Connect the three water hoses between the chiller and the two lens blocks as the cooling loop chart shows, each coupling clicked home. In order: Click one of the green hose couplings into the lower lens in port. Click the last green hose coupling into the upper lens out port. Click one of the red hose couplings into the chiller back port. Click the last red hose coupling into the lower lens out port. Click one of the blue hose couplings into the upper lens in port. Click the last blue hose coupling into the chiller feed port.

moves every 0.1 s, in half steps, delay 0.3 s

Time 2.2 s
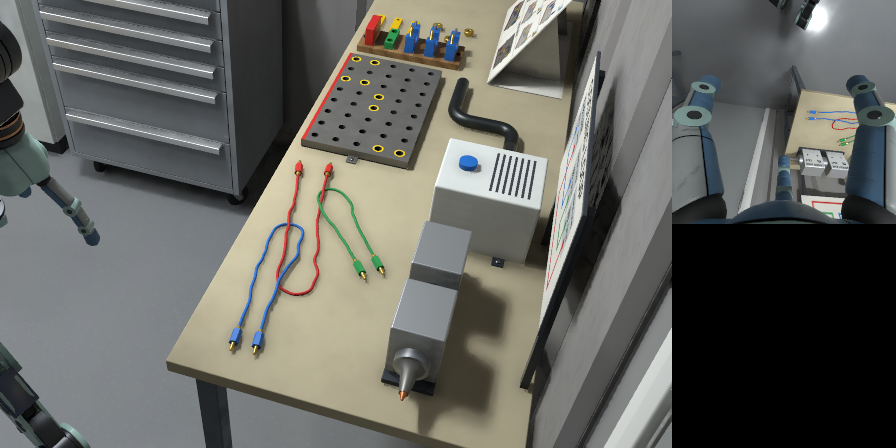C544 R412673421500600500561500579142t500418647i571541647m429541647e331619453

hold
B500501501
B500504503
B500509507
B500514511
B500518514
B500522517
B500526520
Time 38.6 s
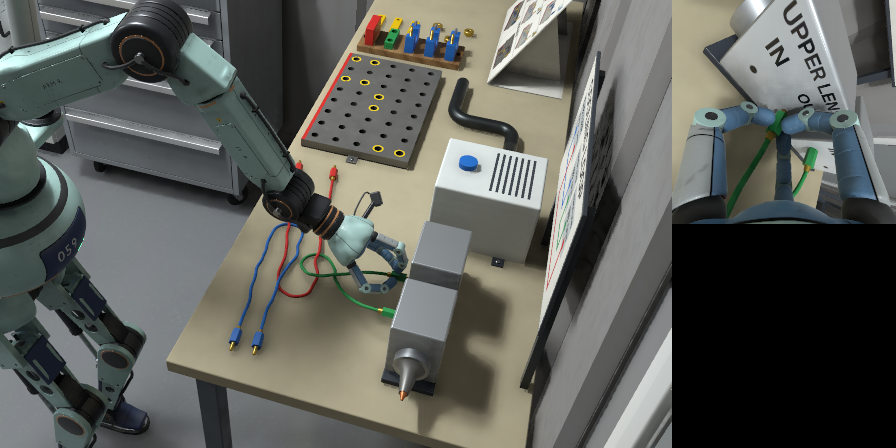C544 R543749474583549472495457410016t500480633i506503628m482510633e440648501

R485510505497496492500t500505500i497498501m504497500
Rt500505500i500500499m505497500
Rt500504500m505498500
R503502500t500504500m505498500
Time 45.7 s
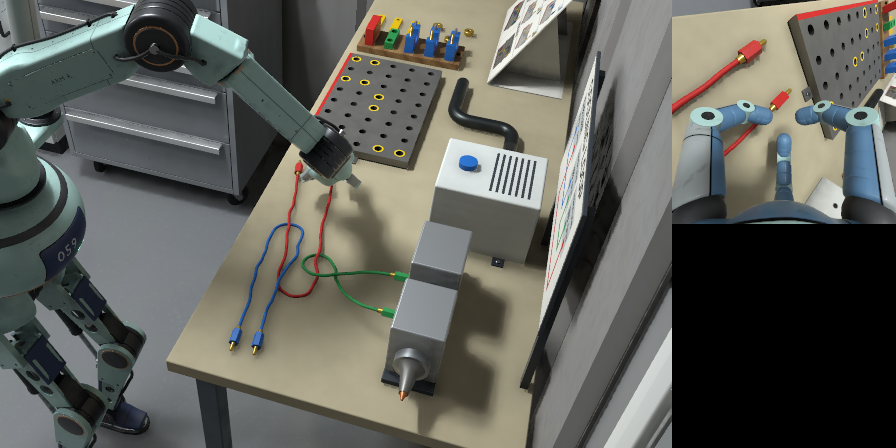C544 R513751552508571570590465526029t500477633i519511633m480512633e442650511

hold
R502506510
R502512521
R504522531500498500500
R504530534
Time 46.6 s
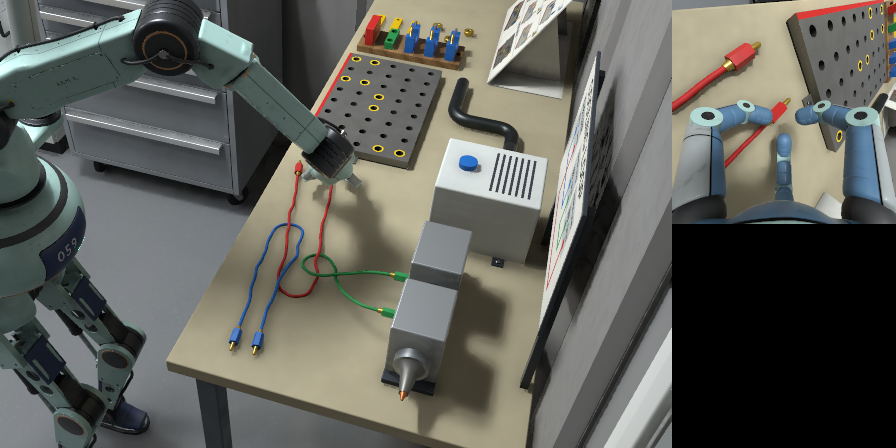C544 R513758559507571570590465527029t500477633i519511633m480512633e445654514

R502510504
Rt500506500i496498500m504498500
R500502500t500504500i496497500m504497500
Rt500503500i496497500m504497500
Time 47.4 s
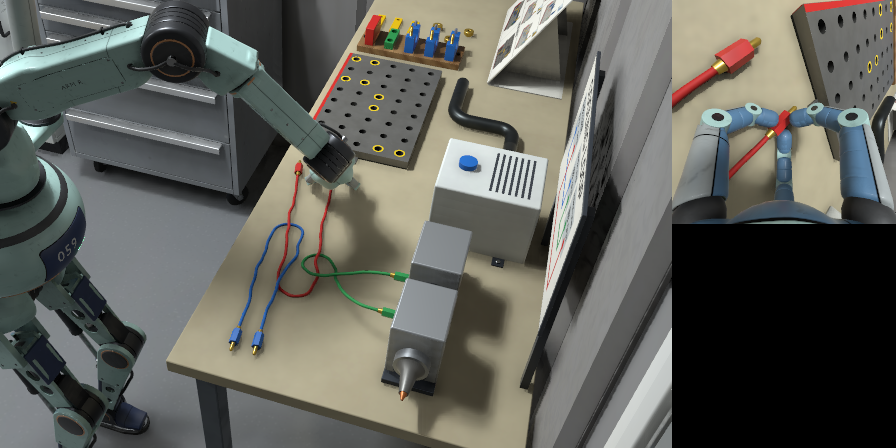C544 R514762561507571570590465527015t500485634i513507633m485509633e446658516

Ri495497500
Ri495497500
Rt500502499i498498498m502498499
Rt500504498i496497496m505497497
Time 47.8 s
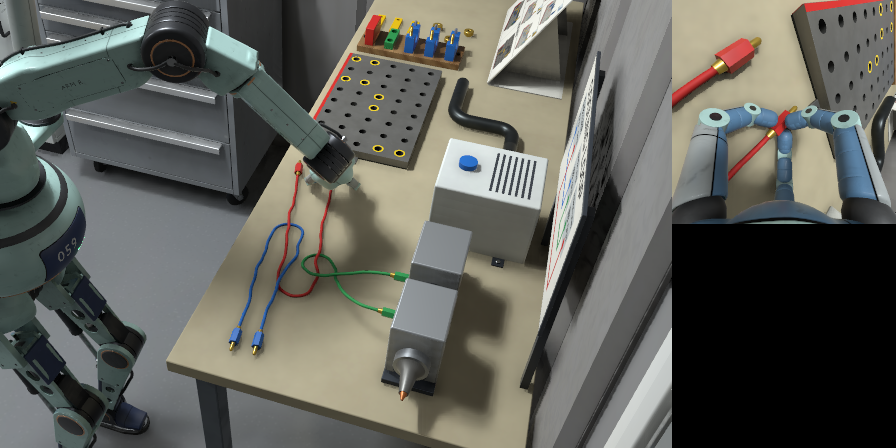C544 R514762561507571570590465527013t500484633i508505633m485510633e446658516

hold
Rt500504498i495497496m505496497
R500500500
R501490499m506496496
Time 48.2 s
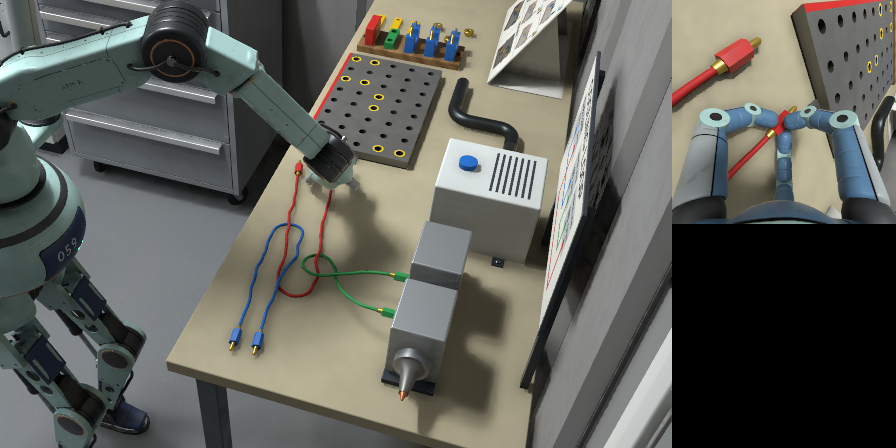C544 R514762561507571570590465527012t500484632i507504632m485509633e446658516

R503476494503504500500i498499500m505496497
R504466493510512495500t500503498i500501501m504497497
R504464490514520494500
R505462486510528495500i501501501m504496497
R505462486506534497500
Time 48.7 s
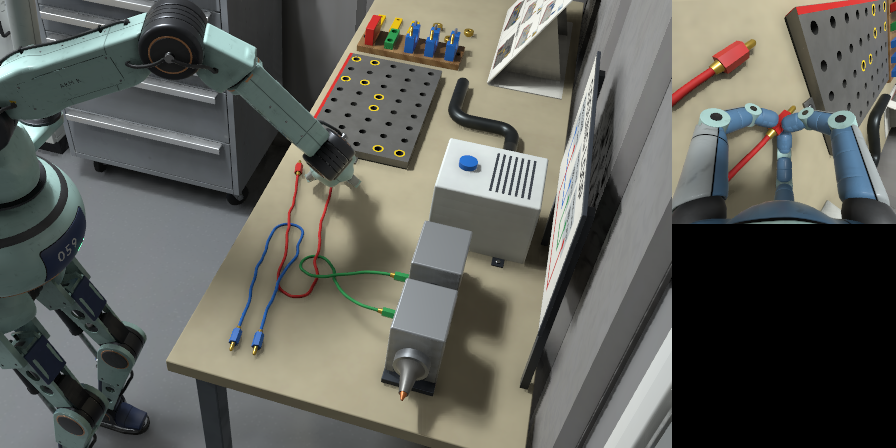C544 R514758561509570571590464524010t500484633i505503631m485509633e445656515

R507466487506536497500
R511470486504538496500
R511474483506536494500
R512478481507536493500
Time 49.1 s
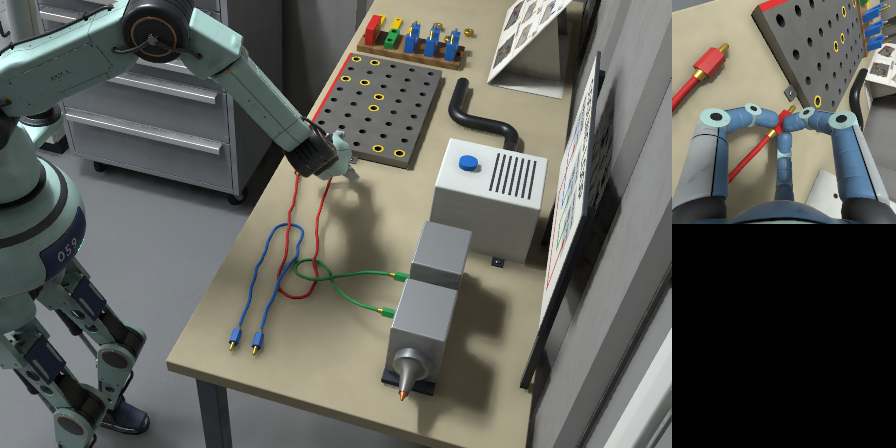C544 R516749558530564571591460498011t500484633i506504632m486509633e439645513

R514482480504538493500
R514484480501538493500
R515488478501538493500
R518492478498536493500t500504497i499499500m504496496
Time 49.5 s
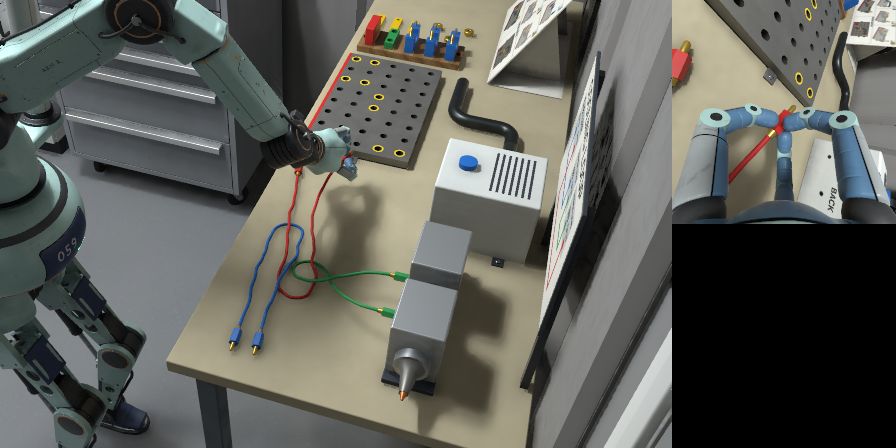C544 R520745554549560564586456475011t500484633i506504632m486509633e436639513

R518494478497536494500
R519494477497538494500m504495496
R521498475494540494500t500505496m505495495
R522500477493538496500
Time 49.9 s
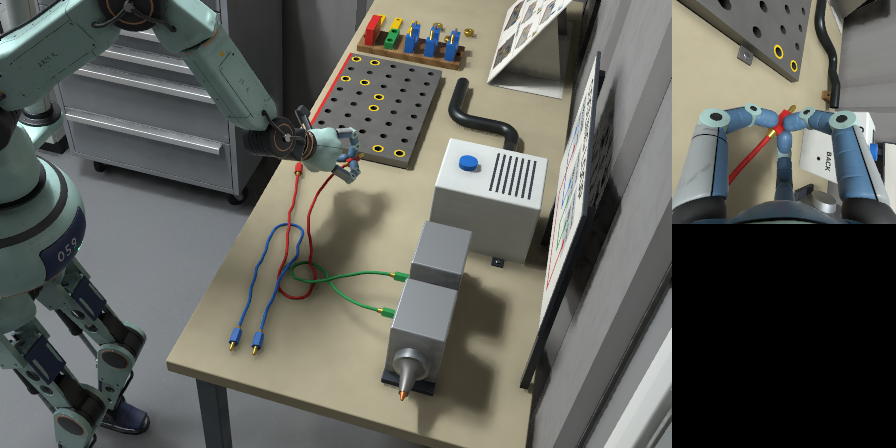C544 R524742549567557547574452453011t500484633i506504632m486509633e433635515

R522502477494538500500
R523504475496538502500
R523504475497538500500
R526502472500540500500
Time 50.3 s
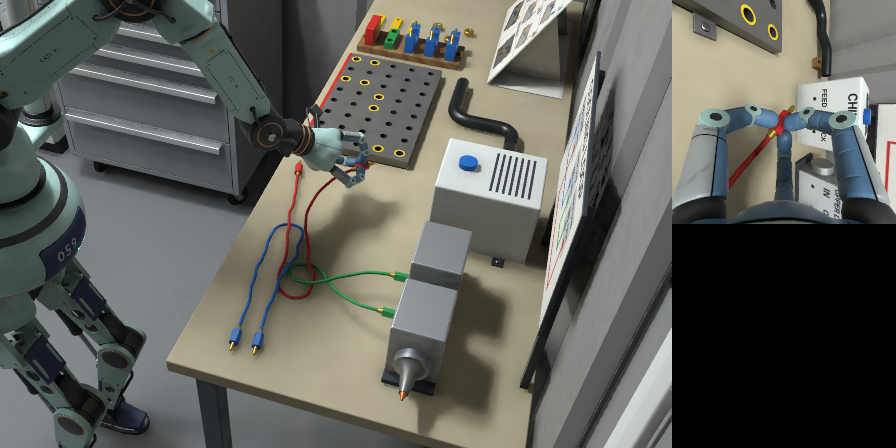C544 R528742543579556525557448436011t500484632i506504632m485509632e432634520

R528502474501540501500
R529504472504538501500
R533508471509538503500
R536508468511538503500
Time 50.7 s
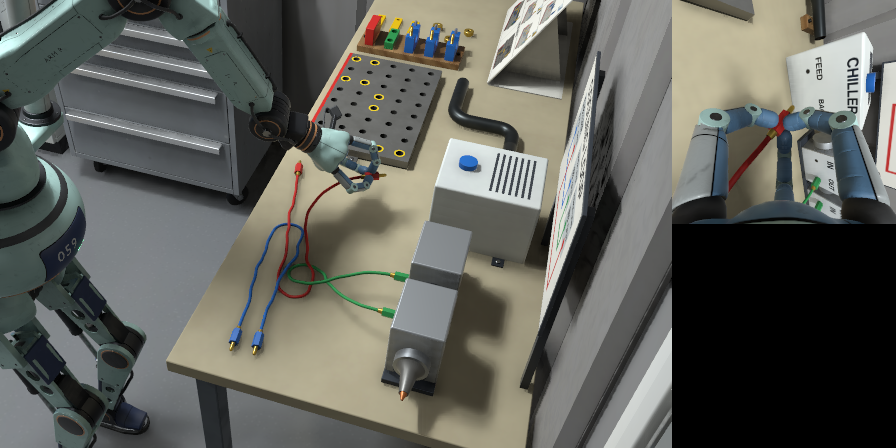C544 R534743536582558498535448422011t500484632i507504632m485509632e433636525

R539512471513534504500
R540516475514528505500
R541520481511520503500
R539520485507510501500t500504497m504495496
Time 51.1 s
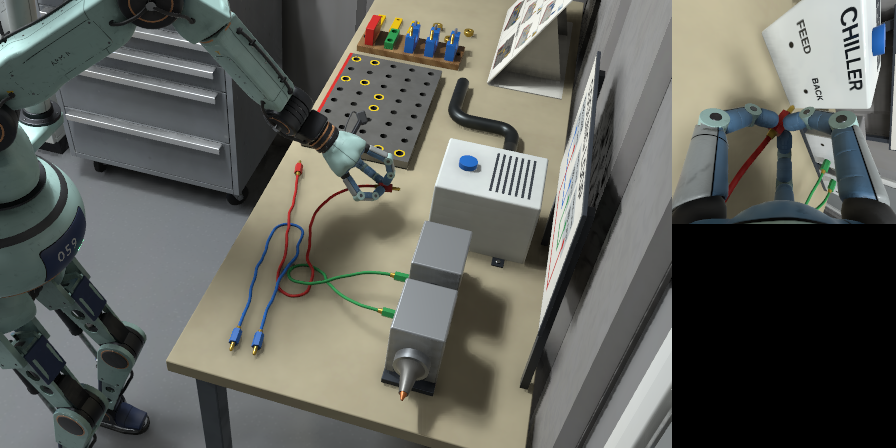C544 R542745529577560482514456411011t500484632i507504632m485509632e437642527

R531514491503504500500m504495497
R521506495
R511500497
R506500497
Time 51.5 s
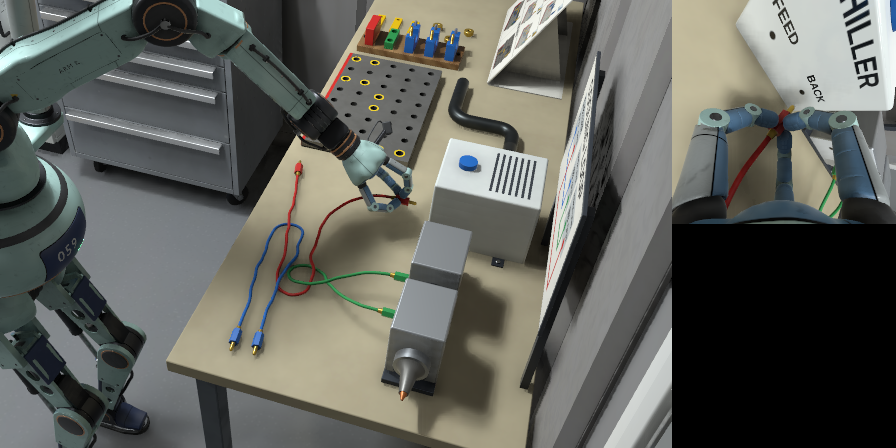C544 R549749525574563478506461408011t500484632i507504632m485509632e441648527

hold
hold
hold
R507500498
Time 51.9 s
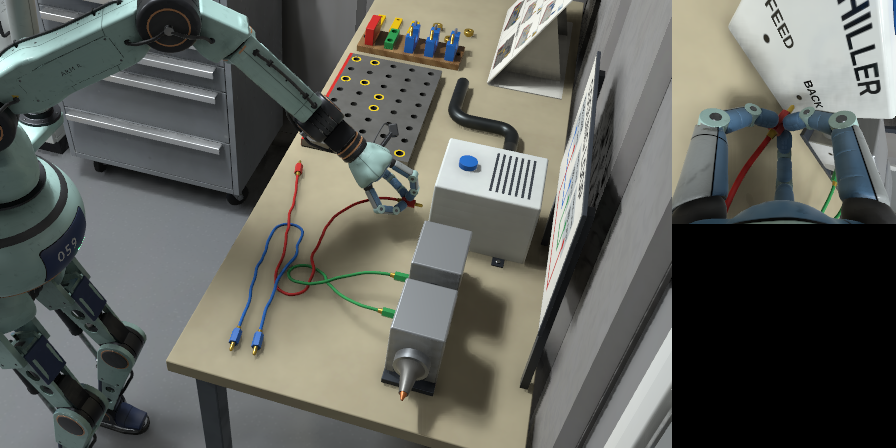C544 R551749525575563478505461408011t500484632i506504632m485509632e442651527

R514498497
R515500495
R515500495
R514500497
R510498498
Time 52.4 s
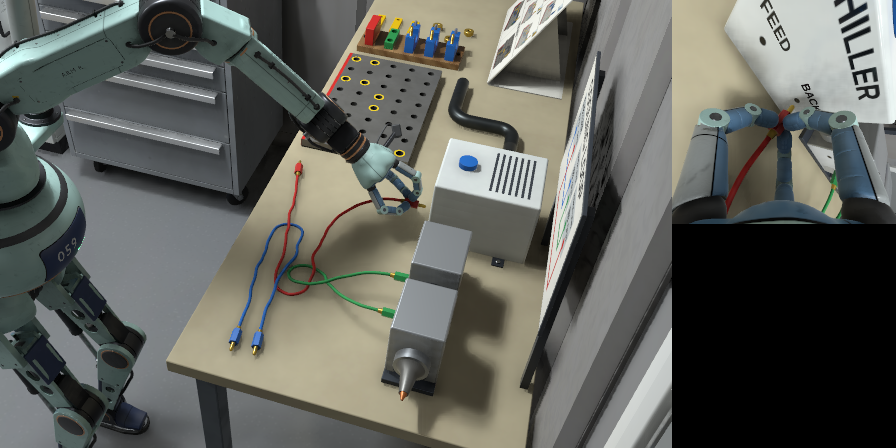C544 R553749524575563478505461408011t500484632i506504632m485509632e443651526

R507500498
R508500497
R506500497498500493500
R501500499495500485500
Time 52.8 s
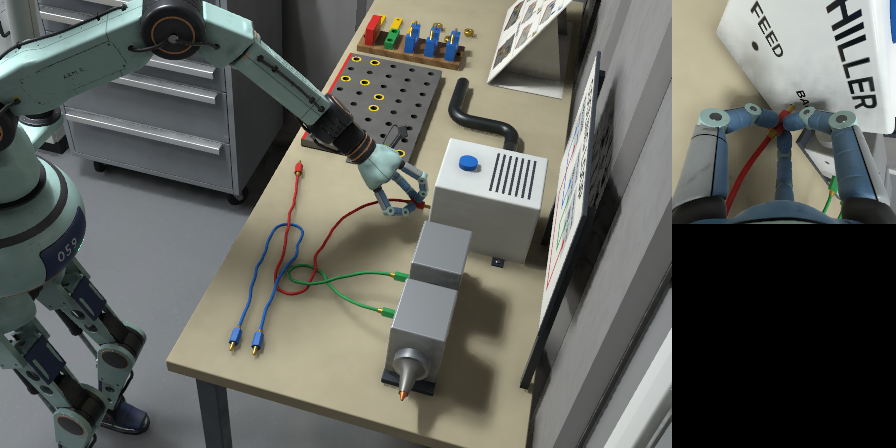C544 R556749523575563478505461408011t500484632i506504632m485509632e444654526

R500500500494500480500
R500500500494500480500t500503498i501500500m503496497
R501498501497500486500t500502499i499500499m503497498
hold
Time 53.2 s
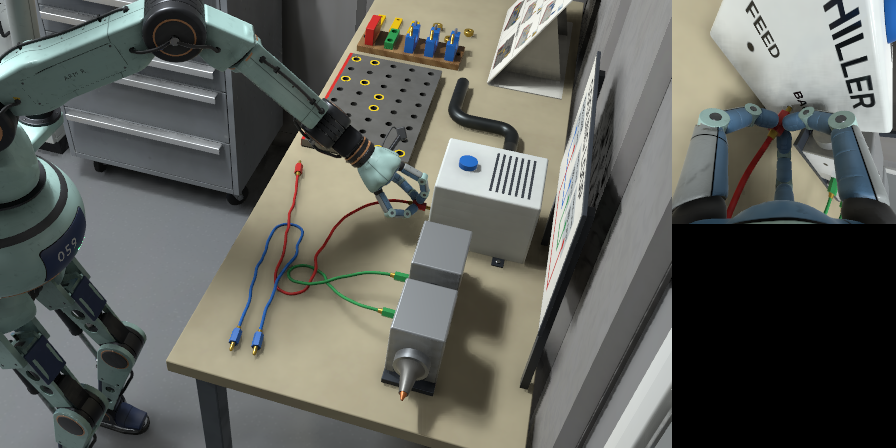C544 R557749523580555476502458409010t500484632i506504632m485509633e444655526

hold
hold
Rt500505497i496497497m508495495
Rt500509494i492495493m512492491
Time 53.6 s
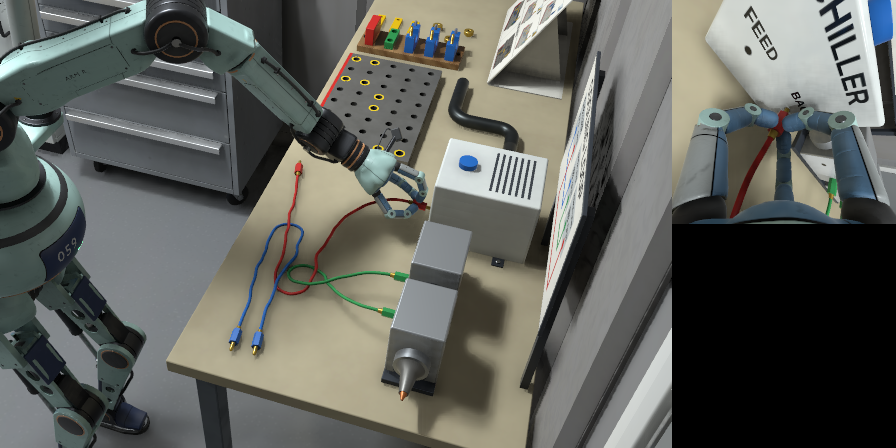C544 R557749523583550475499457410011t500484632i505504631m485509633e444656527

R506500497t500512492i488493489m517490487
R510500495t500513491i488493489m517489486
R513500495
R515500495i490494491
Ri491495493
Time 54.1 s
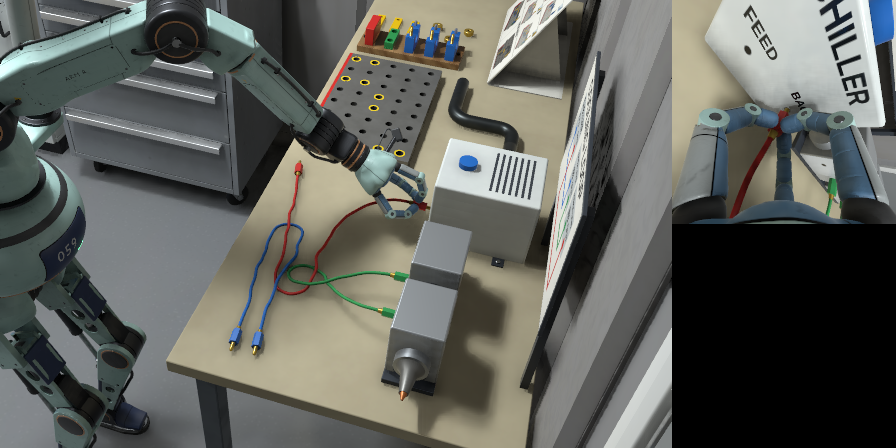C544 R557749523583550476499457410009t500484632i504502629m485509632e445656527

R508498497
hold
Rt500514489i492496495
R504498498
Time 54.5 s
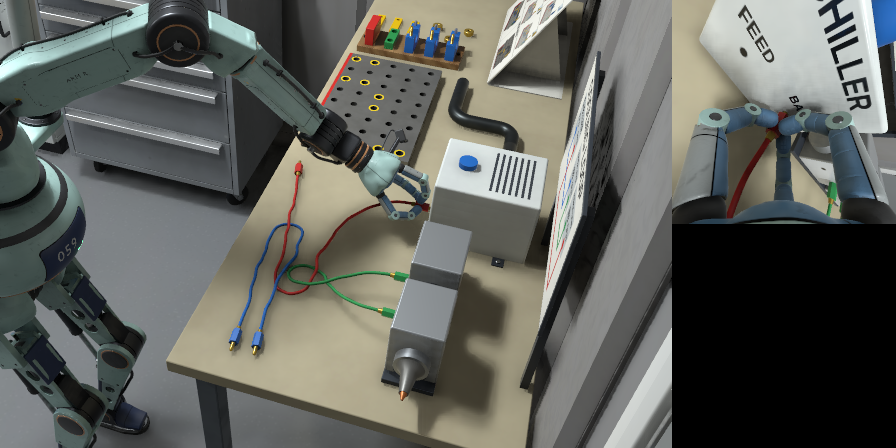C544 R559749522583550476500457410008t500484633i503501628m484508633e445657527

hold
Rt500511492i494497496m514492489
Rt500504498i498499499m505497497
Rt500499500i501500500m499500500
R501498499t500497500i503502500m497502500
R500500500t500496500i504502501m497502500
R492506503498500496500
R485510505497500492500t500499500i508505502m500501500
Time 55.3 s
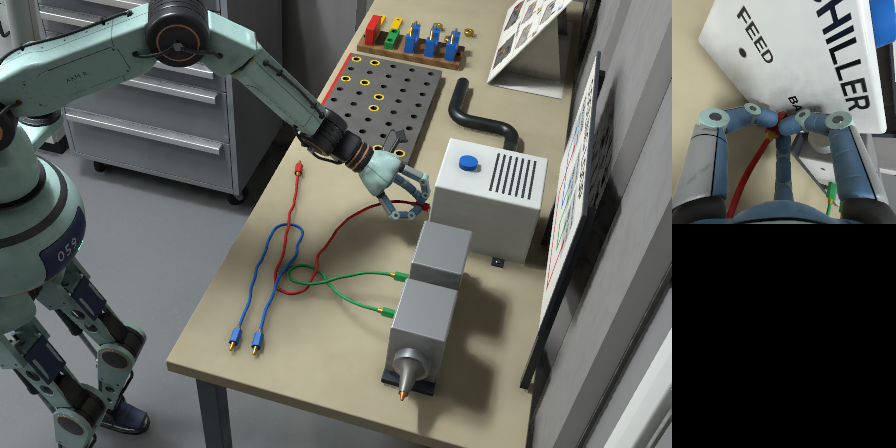C544 R559749522583550475499457410010t500483633i503502628m483509633e445657526

R483510506497500492500t500501500i509505503m502499500
R485510505497500492500t500507500i500500504m505498500
R483510503497500492500i499500503
R485510505497500492500t500506500m505498500
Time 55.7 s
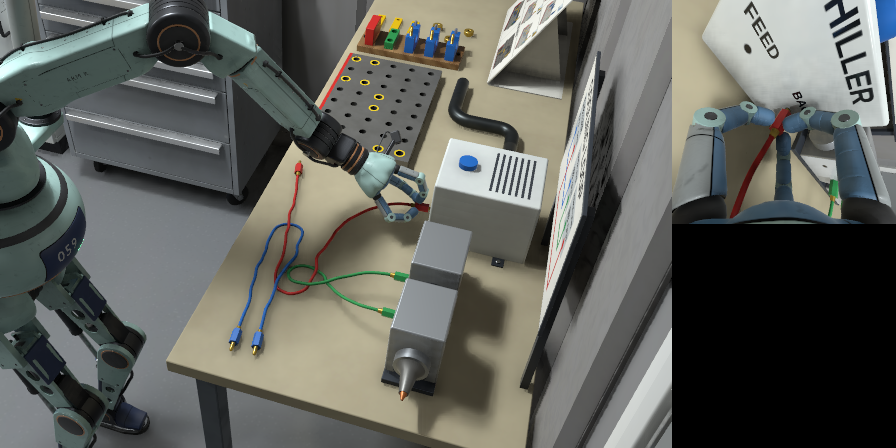C544 R557750523585546475498456410018t500480633i509505629m482510633e445657527

Rt500505500i500501500m505497500
Rt500505500i500500499
Rt500505500i499499499m505497500
R501502499t500500499m505497499
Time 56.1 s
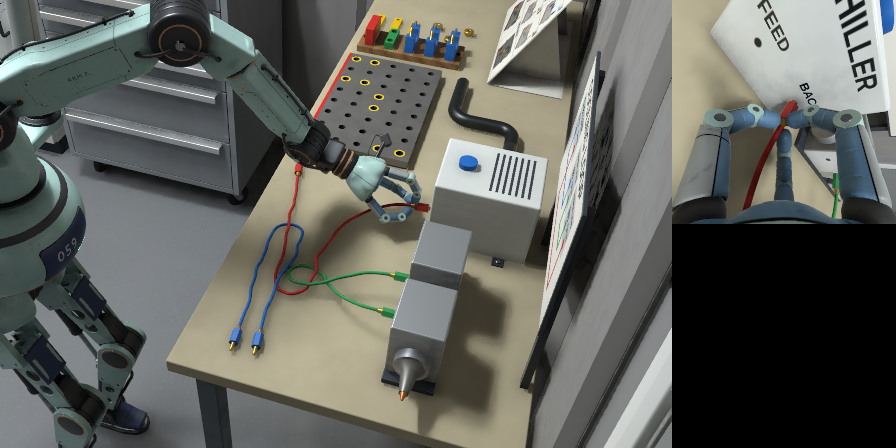C544 R554751524588541474495454411011t500487633i511507633m487508633e445658528

Rt500503497i496497497m504497497
Rt500505497i494496496m505496496
Rm505497496
hold
R503500500
R503496500
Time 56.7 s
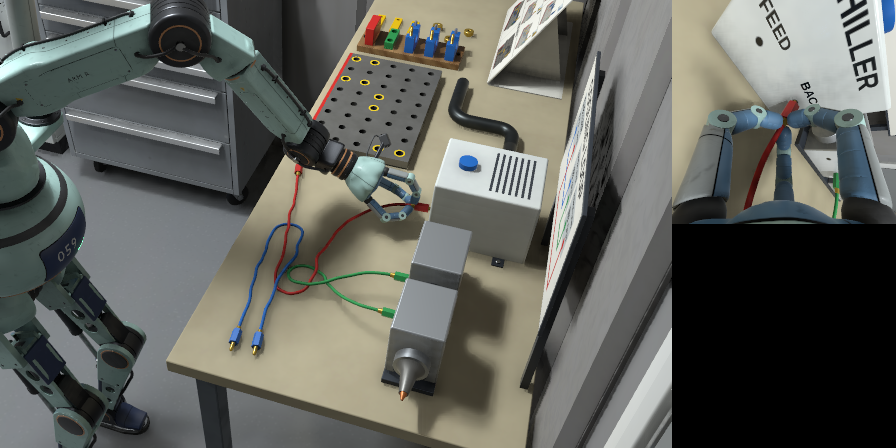C544 R554752524588541474495454411007t500491633i511507633m490506633e445658528

R504492498
R507492496
R513494495
R517496494
R521498492t500505497i494496497m506496496
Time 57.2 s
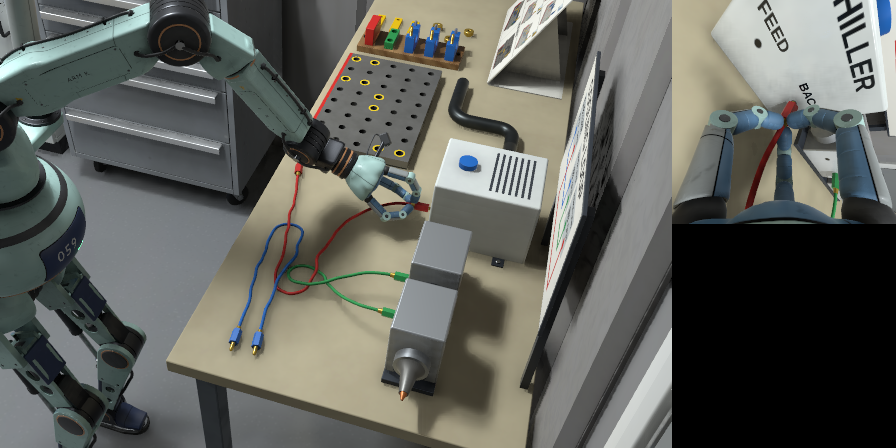C544 R554751524587541474495454411006t500491633i511506633m490506633e445658528

R524498492
R527500489t500506497i493496496m508495496
R528500488t500507497i493495496m509495495
R531500488t500508497i492495495m510495495
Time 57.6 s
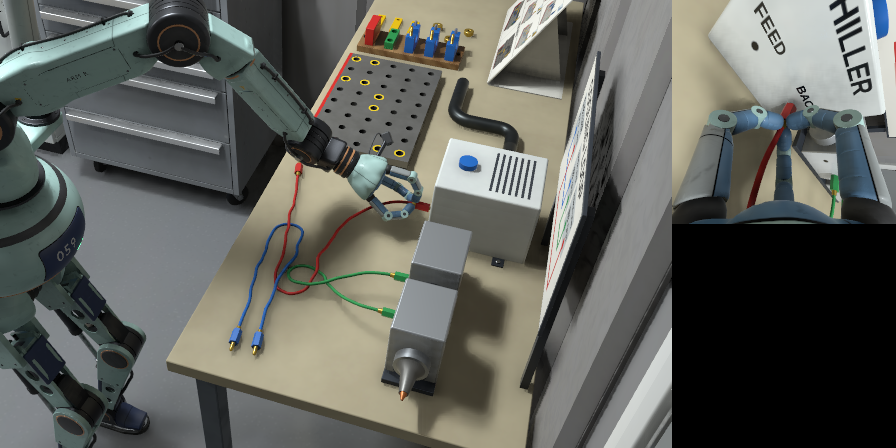C544 R555750524587541474495454411006t500490632i510506631m489506632e445658528

hold
Rt500509496i491494494m512494494
R517500491
R507500493t500510495i489494493m513494493
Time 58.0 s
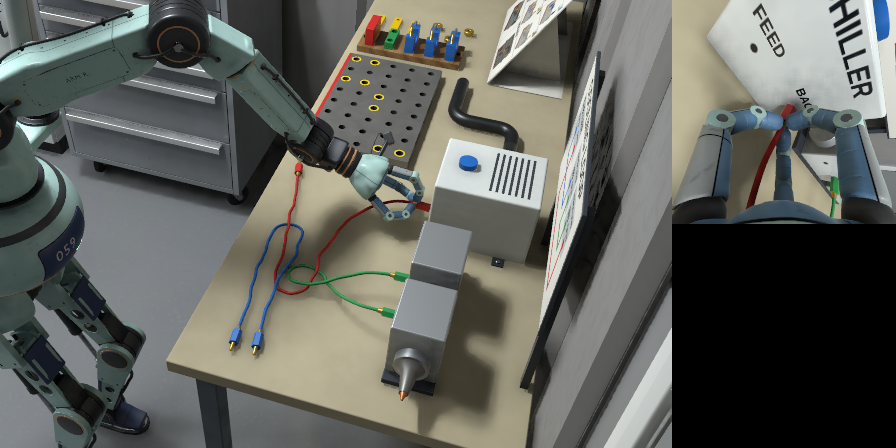C544 R556750524587541474496454411007t500490631i510506631m488506631e446659528

R501500496501502499500
R497500497t500511494i488493492m514493491
R497500497t500511493i487493491m515492490
R499498499
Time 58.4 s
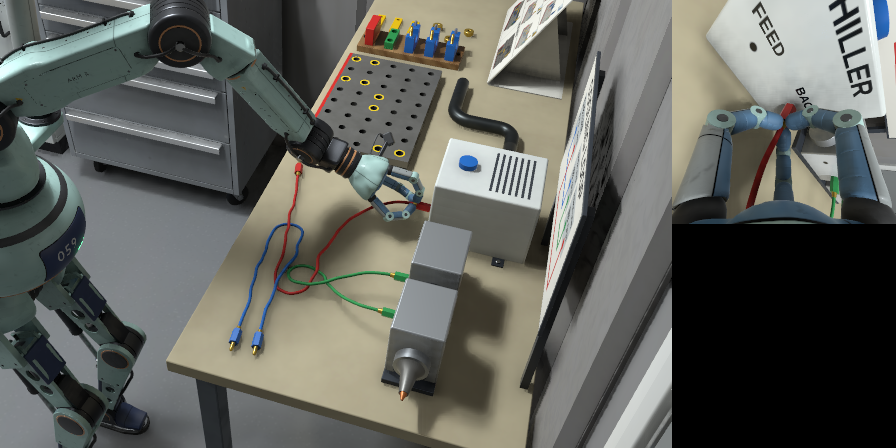C544 R556750523588541474495454411006t500490632i510505631m489506632e445658528

Rt500512491i486492489m516492488
hold
Rt500511493i491495494m513493490
Rt500511492i490494493m514492489
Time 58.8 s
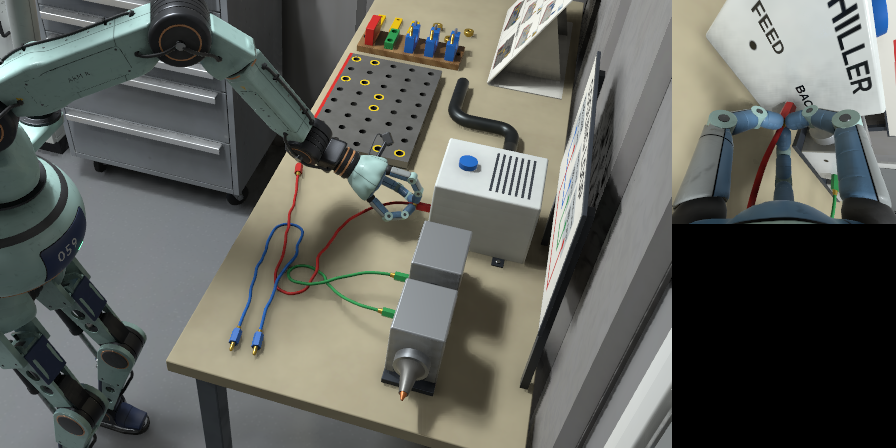C544 R555750523587541474495455411003t500491633i507504630m490505633e445658528

Rt500513490i488493490m517491486
R499498499t500514489i487492489m518490485
hold
R501498499
R506498497
R511498497
R517498494
R521498492
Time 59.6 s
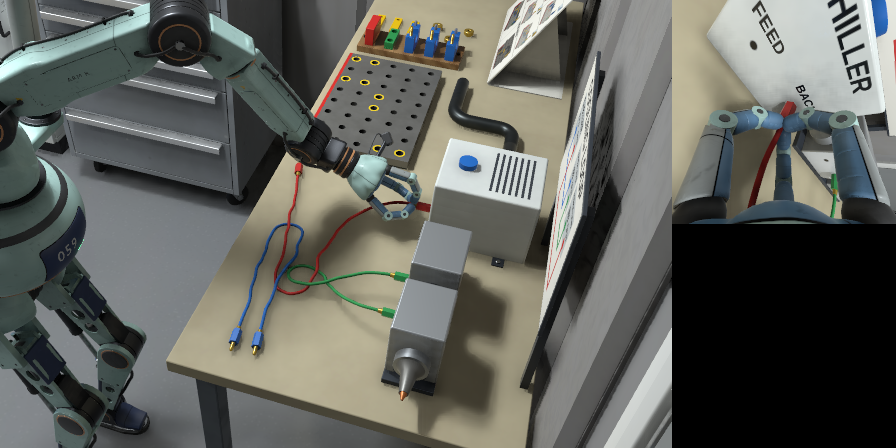C544 R555750523587541474495455411003t500491633i506504630m489505633e445658528

R525498491
R528498491
R531498488
R531498488
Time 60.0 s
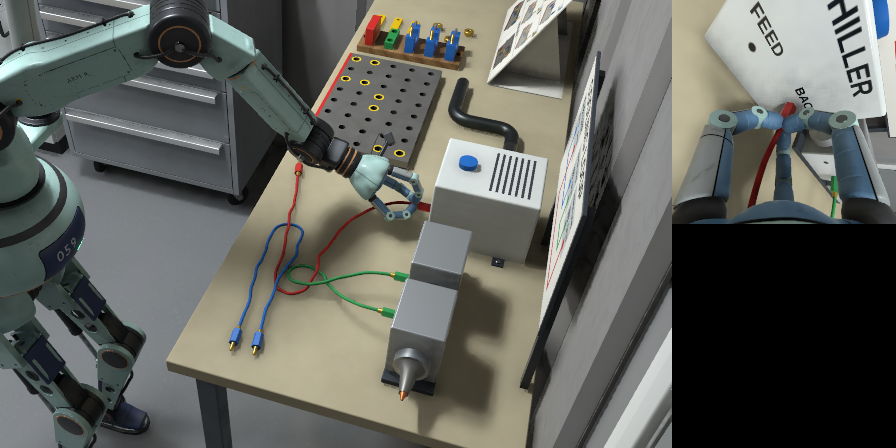C544 R556750523587541474495455411003t500490633i506503629m489505633e445659528

R528498488
R515498493t500515491i488493492
R503498497
R496498499
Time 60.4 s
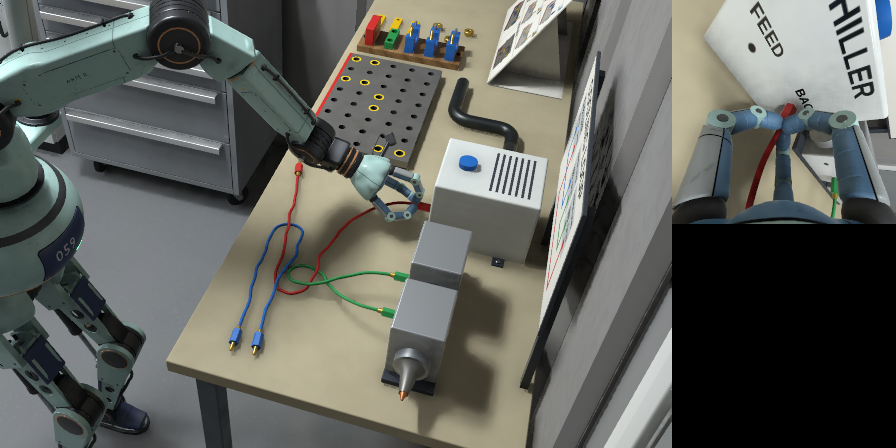C544 R556750523587542474495455411003t500490632i505503628m488505632e446659528

R493498499
hold
R497498500
hold
